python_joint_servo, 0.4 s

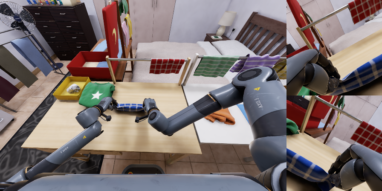R joints 80 47 -122 123 -6 -73 142, 487 -11 849, 33 20 -92, 94 -2 33, 0, tips 16 43 122, 24 55 125, 6 56 124, -12 45 119. L joints -12 51 -29 127 -3 -38 61, 495 190 851, 31 -25 -92, -94 6 -34, 0, tips 16 -43 122, 24 -55 124, 6 -55 124, -12 -45 119. Torso joints 650. Base. Head 0 50. Camera 127 0 1400, 64 0 -77, 0 -100 0
right.servo_j([1.398, 0.813, -2.128, 2.147, -0.110, -1.269, 2.477])
right.gripper.move(0.000)
right.move_thumb(0.016, 0.043, 0.122)
right.move_index(0.024, 0.055, 0.125)
right.move_middle(0.006, 0.056, 0.124)
right.move_ring(-0.012, 0.045, 0.119)
left.servo_j([-0.204, 0.884, -0.507, 2.212, -0.050, -0.655, 1.061])
left.gripper.move(0.000)
left.move_thumb(0.016, -0.043, 0.122)
left.move_index(0.024, -0.055, 0.124)
left.move_middle(0.006, -0.055, 0.124)
left.move_ring(-0.012, -0.045, 0.119)
torso.move(0.650)
base.move(0.000, 0.000, 0.000)
head.move(-0.001, 0.872)

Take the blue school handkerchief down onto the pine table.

right.servo_j([1.275, 0.773, -2.123, 2.137, -0.219, -1.374, 2.469])
right.move_thumb(0.022, 0.072, 0.107)
right.move_index(0.022, 0.035, 0.116)
right.move_middle(0.006, 0.047, 0.120)
right.move_ring(-0.013, 0.045, 0.119)
left.servo_j([-0.343, 0.828, -0.490, 2.201, -0.200, -0.541, 1.077])
left.move_thumb(0.021, -0.070, 0.107)
left.move_index(0.022, -0.035, 0.115)
left.move_middle(0.006, -0.047, 0.119)
left.move_ring(-0.013, -0.046, 0.119)
